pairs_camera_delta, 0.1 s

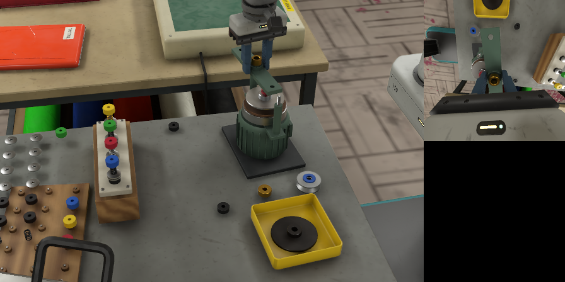R 94 -162 1346, 0 77 63, -92 24 -29, 34. Base. Camera 1020, 0 -77 -64

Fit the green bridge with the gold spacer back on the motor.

position x=+17 y=-33 z=+17 rotation rx=+0.2 ry=+2.6 rz=+1.6 grip=-34
